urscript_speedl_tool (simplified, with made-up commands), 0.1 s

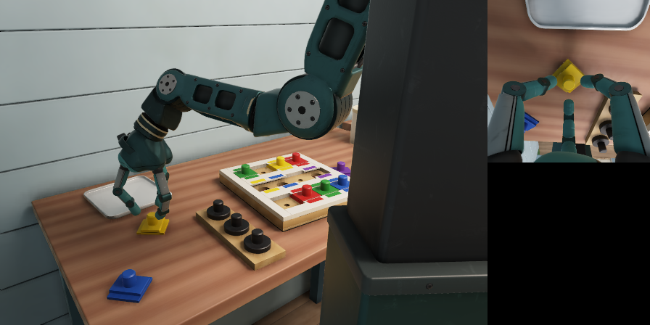R -188 361 659, 0 100 0, 97 0 22, 43, tips 0 -30 152, 26 15 153, -26 15 152. Base. Camera 411, 0 37 93, 100 0 0

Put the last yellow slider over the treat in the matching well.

speedl(in_tool([0.007, 0.002, 0.012, 0.00, 0.00, 0.00]), a=5)
rq_move(186)
set_thumb([0.000, 0.021, 0.010])
set_index([-0.026, -0.016, 0.008])
set_middle([0.010, -0.012, 0.010])
set_base([0.000, 0.000, 0.00])
